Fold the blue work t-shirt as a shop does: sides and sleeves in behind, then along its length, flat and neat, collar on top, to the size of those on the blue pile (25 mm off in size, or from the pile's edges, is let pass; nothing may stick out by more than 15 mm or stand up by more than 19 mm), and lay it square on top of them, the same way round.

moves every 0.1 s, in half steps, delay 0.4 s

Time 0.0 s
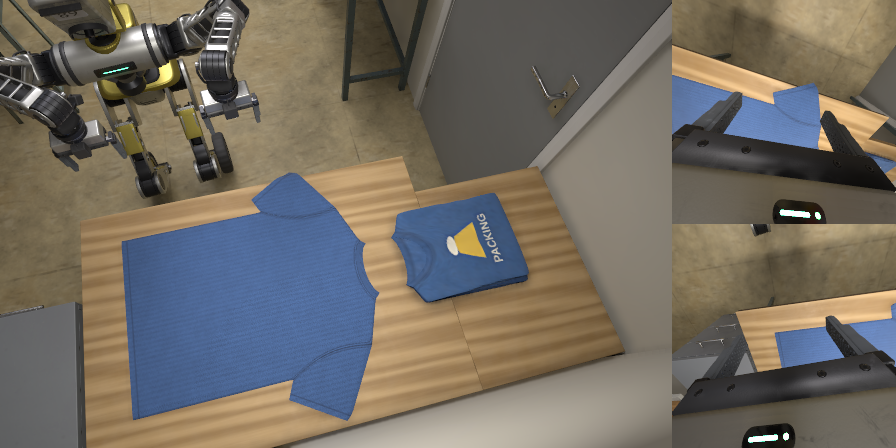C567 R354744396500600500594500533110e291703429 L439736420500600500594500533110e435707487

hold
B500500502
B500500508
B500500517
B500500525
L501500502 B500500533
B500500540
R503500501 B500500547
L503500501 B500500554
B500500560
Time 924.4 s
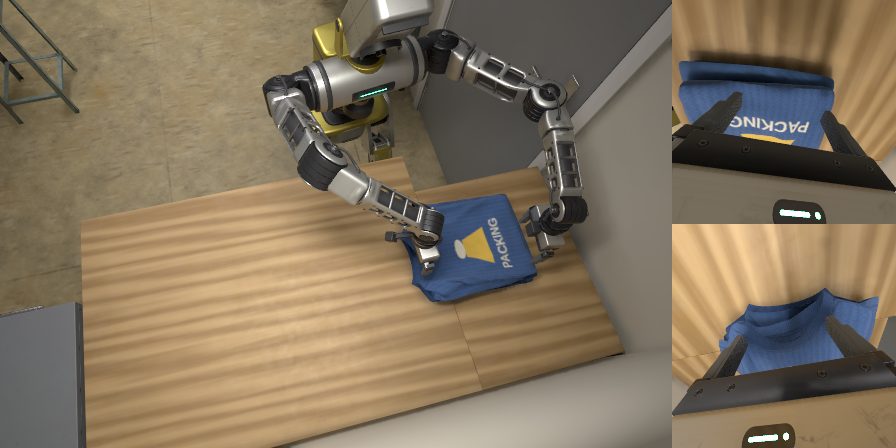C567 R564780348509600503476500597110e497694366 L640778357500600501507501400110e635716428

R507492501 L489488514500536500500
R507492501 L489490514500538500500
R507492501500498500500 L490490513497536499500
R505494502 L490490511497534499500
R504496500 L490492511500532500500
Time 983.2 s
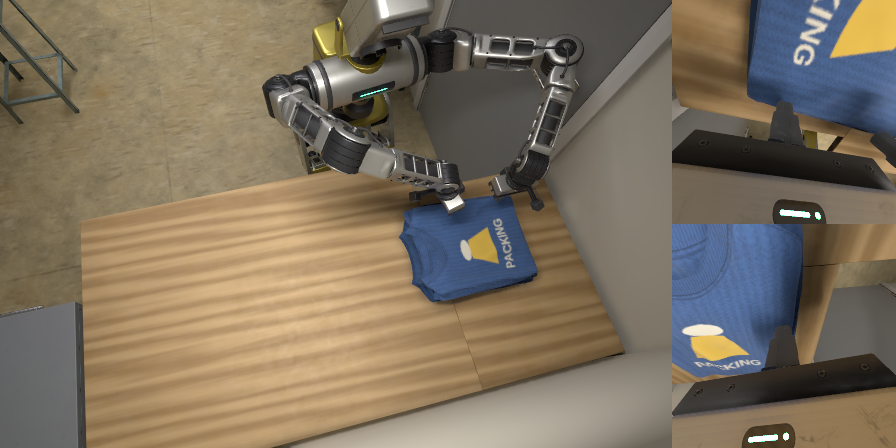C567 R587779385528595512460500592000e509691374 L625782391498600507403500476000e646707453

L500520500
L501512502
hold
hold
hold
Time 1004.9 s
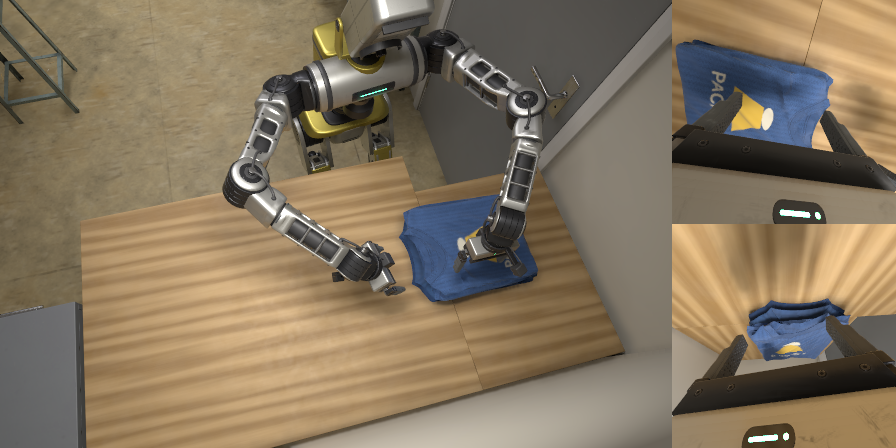C567 R542769333550584519458505591110e456703360 L601761336502599488403499476110e617703412

hold
L500500500
L499504498500500500472
L498524496503500501500
L498546495504500500460
L499564492507500501461
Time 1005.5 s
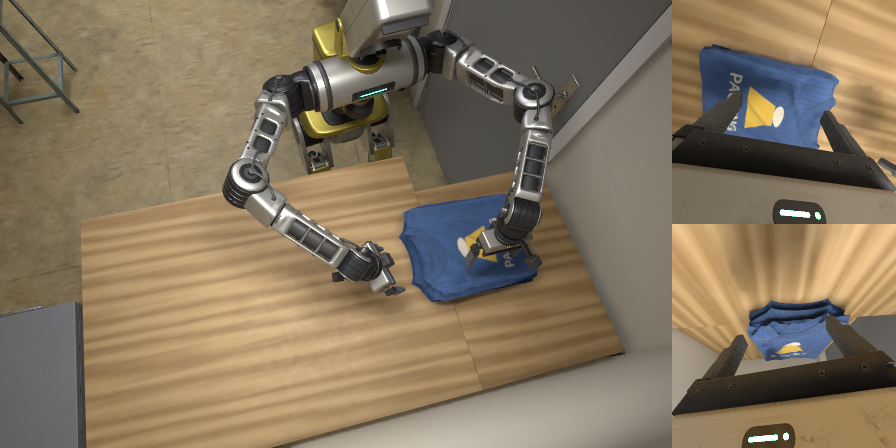C567 R542769332550584519458505591110e456703360 L604758337503599487403499476110e619701415

L499572492509500500462
L497568493507502501500
L499554494504502500500
L500530496503500501500
hold
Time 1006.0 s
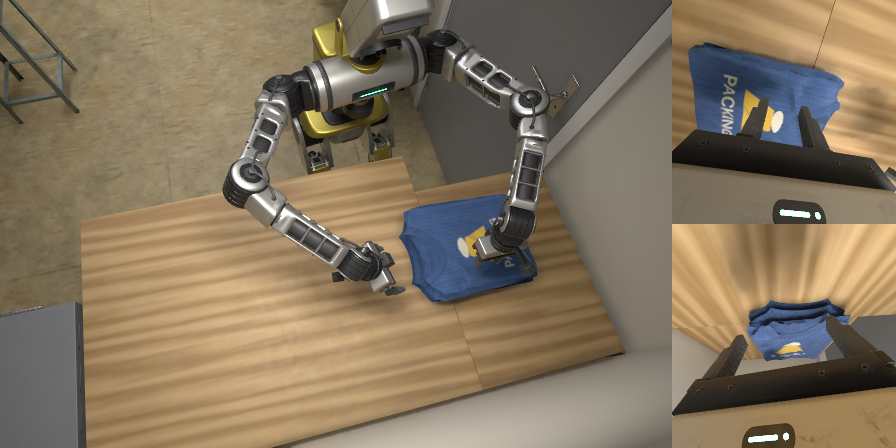C567 R542769332550584519458505591110e456703360 L604769336502600491403500476028e616708410

L498500501
hold
hold
L502506499
L500514500
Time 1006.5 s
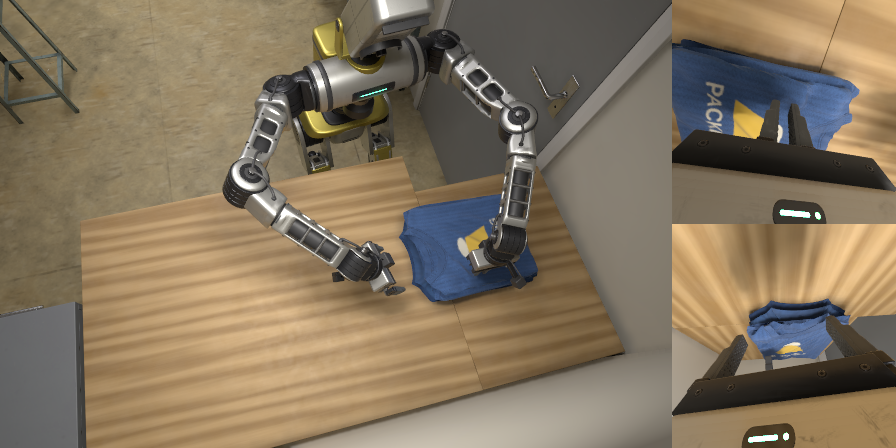C567 R542769332550584519458505591110e456703360 L603778335501600495403500477014e614713408

L500520500
L500522500
L500524500
L500526500
L501526502
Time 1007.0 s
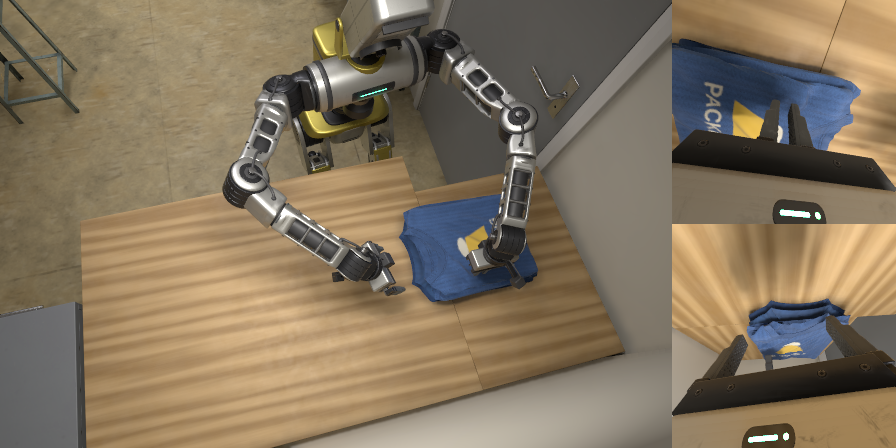C567 R542769332550584519458505591110e456703360 L603780335501600495403500477014e614714408

L501524502
L502522499499498498500
L502518499
L500510500500500500500
hold
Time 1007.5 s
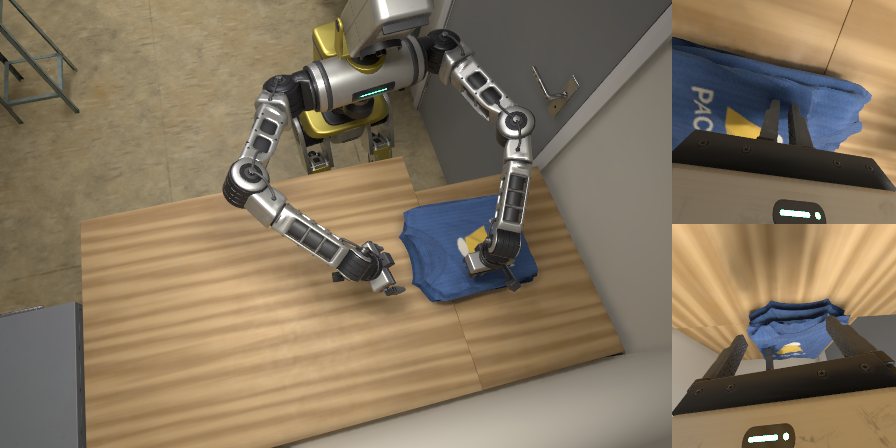C567 R542769332550584519458505591110e456703360 L603787335501600495403500477014e614717408

hold
L500502500
L500506500
hold
L500506500
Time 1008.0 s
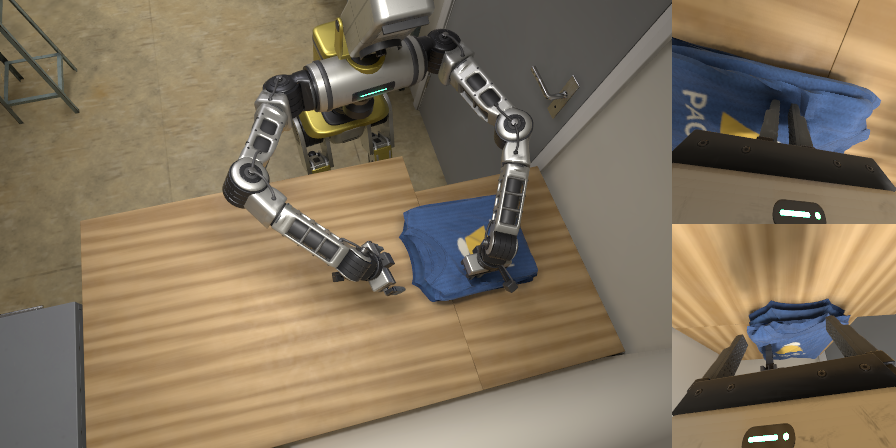C567 R542769333550584519458505591110e456703360 L603790335502600495403500476014e614719407

L498508501500500500510
L493508499
L488508499500500500519
L488508499
L486510497503500501511
L483510496
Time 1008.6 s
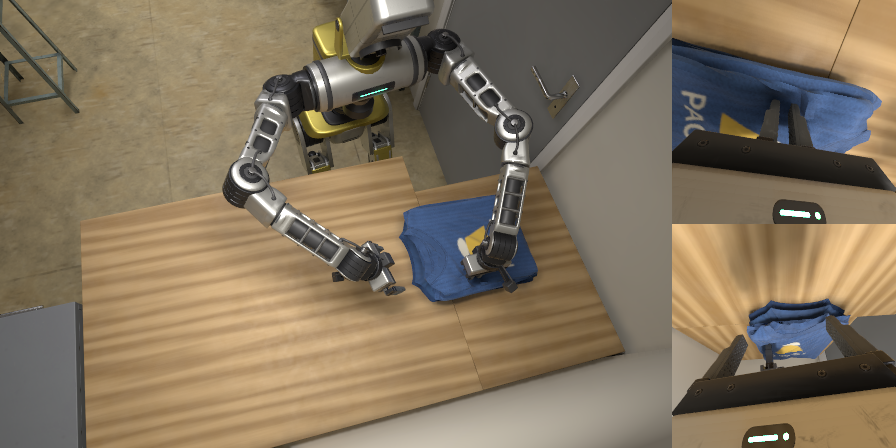C567 R542769333550584519458505591110e456703360 L603791335502600494403500476023e613719407

L484510498500502500510
L484512498
L483512496501500502510
L481510497
L481512497501502502511
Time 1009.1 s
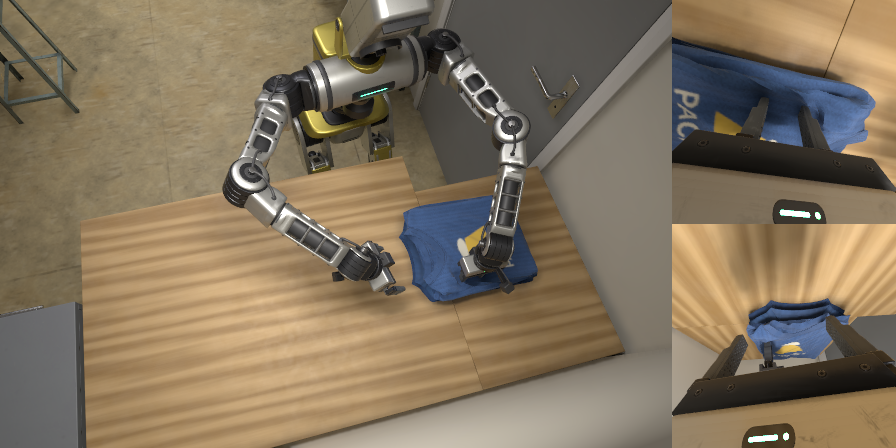C567 R542769333550584519458505591110e456703360 L601791334502600495403501476052e612719406

L480510498
L479512496503500501511
L479512496
L480512498500502500511
L481512497500502500500
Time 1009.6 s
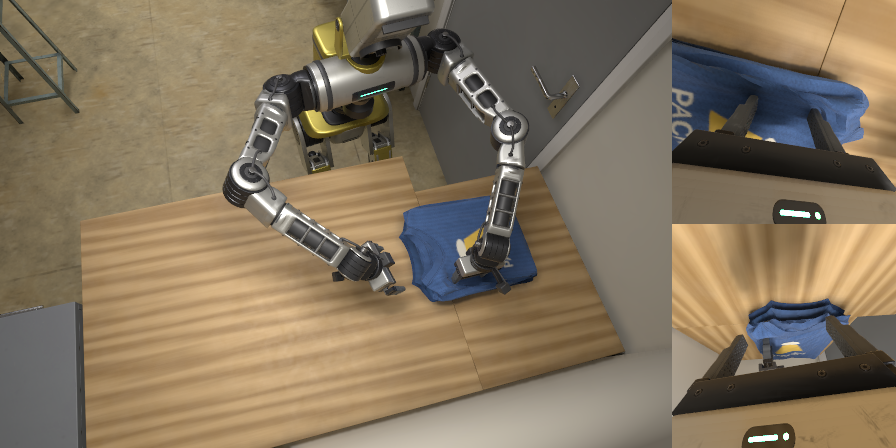C567 R542769333550584519458505591110e456703360 L599790334502600494403500476070e611719406

L481512497502500499511
L480512498
L482512499502502499511
L482512499
L486512497
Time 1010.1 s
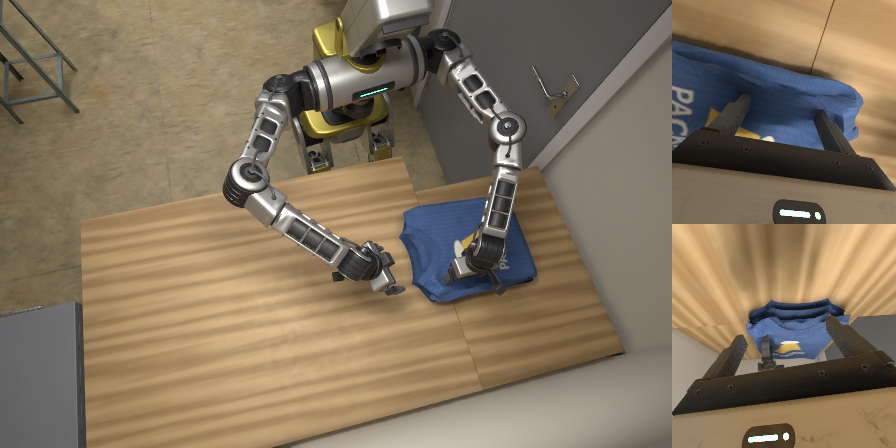C567 R542769333550584519458505591110e456703360 L595790333501600494403500476100e609720405

hold
hold
hold
hold
L494510501
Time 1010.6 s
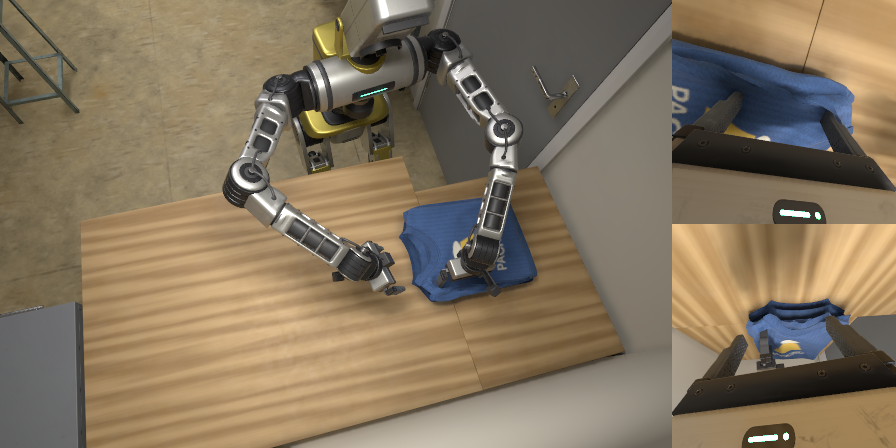C567 R542769333550584519458505591110e456703360 L593790332502600494403500476110e607720404

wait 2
L499510503
L502508504
L503508503
L508510503
L509510505
L511508504
hold
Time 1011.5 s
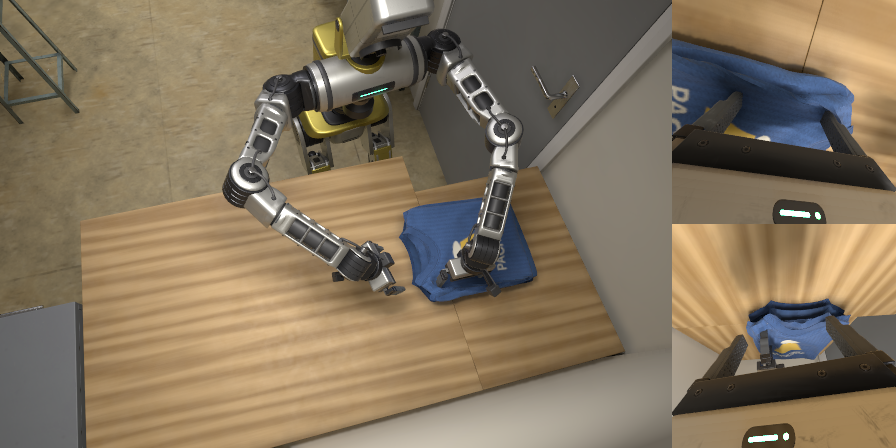C567 R542769333550584519458505591110e456703360 L593790332501600494403500476110e608720404

hold
L503510503
hold
hold
L503502501502500499500
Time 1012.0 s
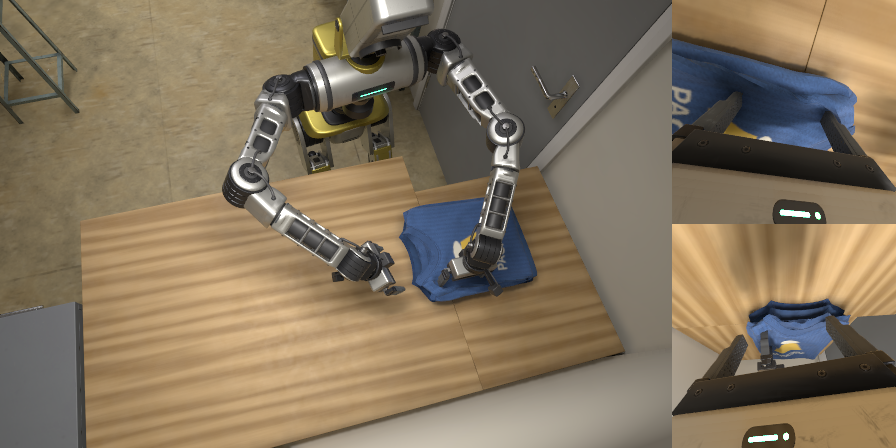C567 R542769333550584519458505591110e456703360 L594790332501600494403499476110e608720404

L505500502
L505498502
L503490503
L501482502
L500476500
L499470498
L500468500
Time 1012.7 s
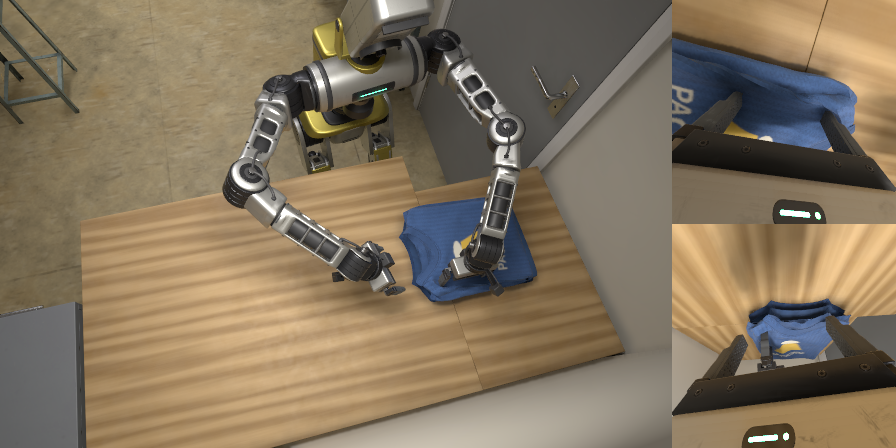C567 R542769333550584519458505591110e456703360 L594790333501600494403499476110e609719405

L503464501
L510460502
L523456507497500499500
L541452513497500497500
L556448519495500498500
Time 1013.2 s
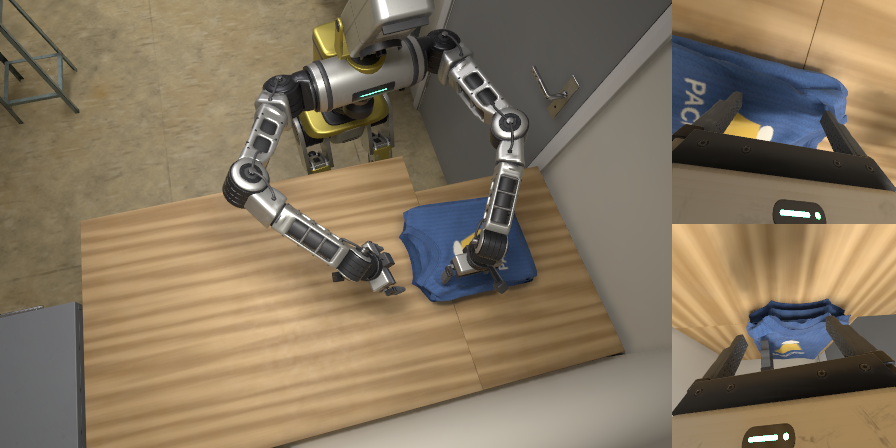C567 R542769332550584519458505591110e456703360 L595781333501600495403500476110e610715405

L563448520495500498500
L566450521495500498500
L564452522496500500500
L559458520496500500500
L549464518497500499500
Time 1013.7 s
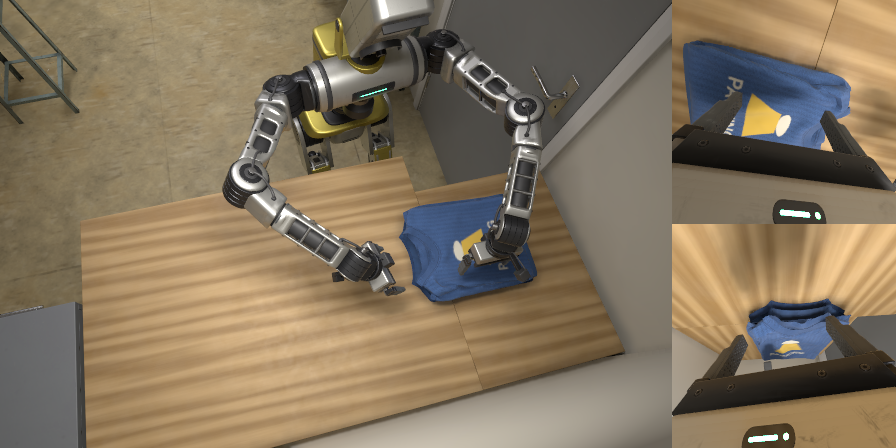C567 R542769332550584519458505591110e456703360 L606768337503600491403501476110e619707412

L528480510
L508494503
hold
hold
L517518504502500499486
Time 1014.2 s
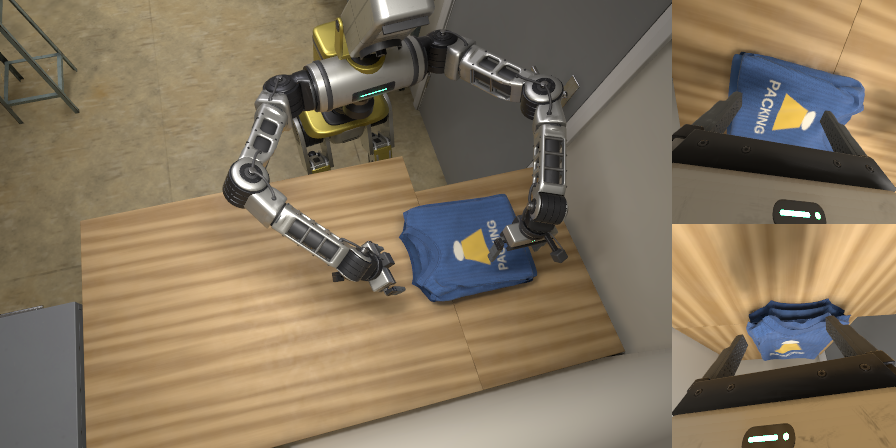C567 R542769333550584519458505591110e456703360 L620757341504599487403501476110e626703420

L534538509503500501466
L549554513505500502500
L556560517507500501479
L558564518507500501500
L557562516505500502487
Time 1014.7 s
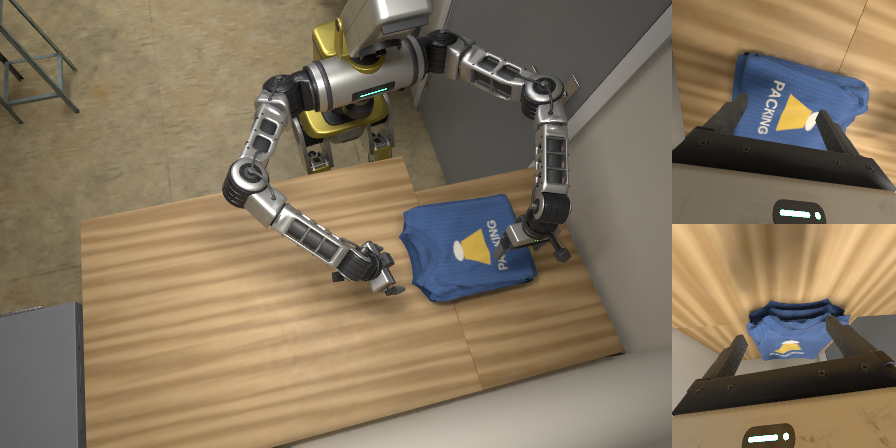C567 R542769332550584519458505591110e456703360 L624761342504599489403501476076e627705421

L550554515505498502500
L541544513505498502500
L522524506
L507508501
hold
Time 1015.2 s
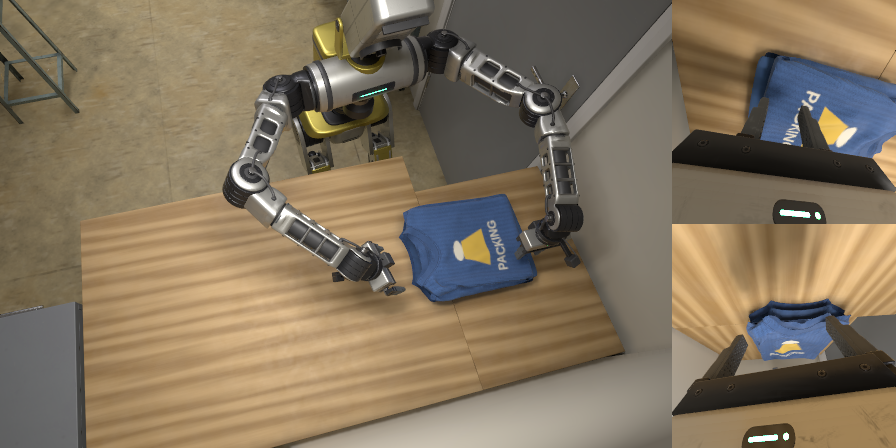C567 R542769332550584519458505591110e456703360 L639778347501600495403500476042e630714421

hold
L500504500
L500510500
L498518501
L499520498500502500500
L500522500
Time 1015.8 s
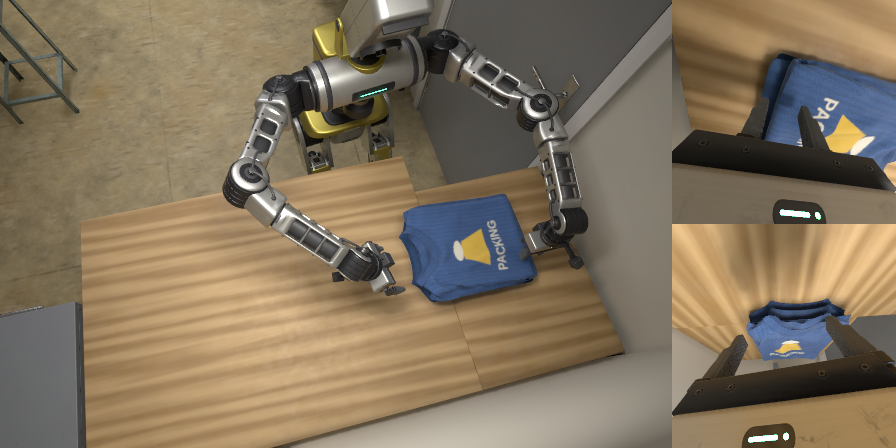C567 R542769332550584519458505591110e456703360 L642781348501600496403500476042e630716421

L498522501
L498522501502500499500
L500520500
L500516500
L500514500
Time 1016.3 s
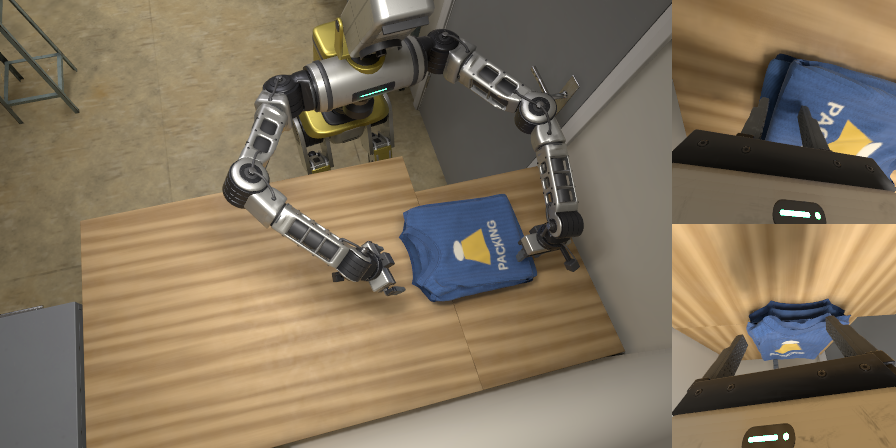C567 R542769332550584519458505591110e456703360 L641787348501600496403500476042e629719420

hold
hold
hold
L500502500
L500504500
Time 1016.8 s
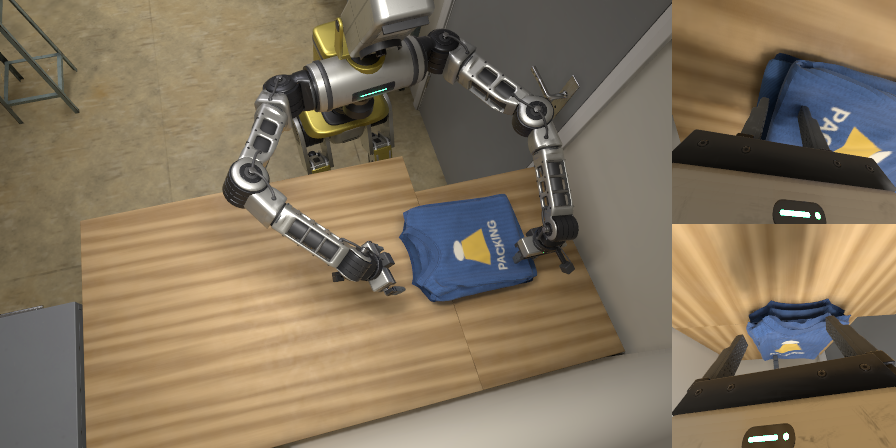C567 R542769333550584519458505591110e456703360 L641790348501600497403500476042e629721419

hold
L500504500
L500506500500500500495
L497506499
L495504498500500500494
L495504498
L495504498501500497495
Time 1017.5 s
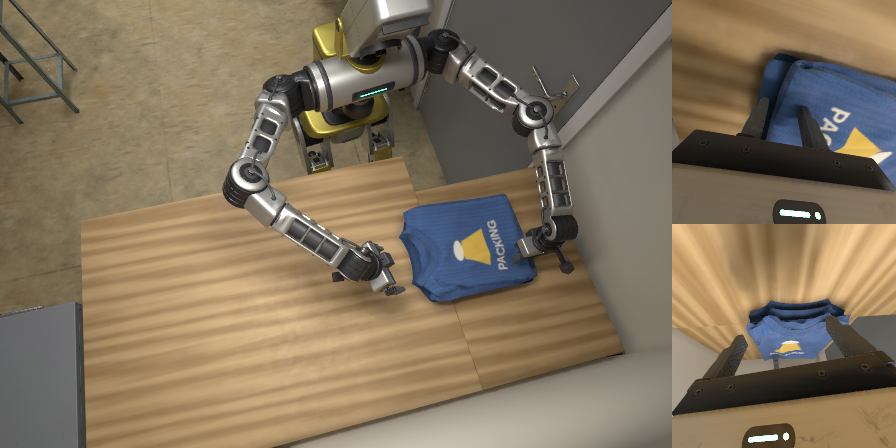C567 R542769333550584519458505591110e456703360 L641791348501600497403500476042e629721419

L493506499
L493506499500500500494
L493506499
L495506498500500500494
L493506499
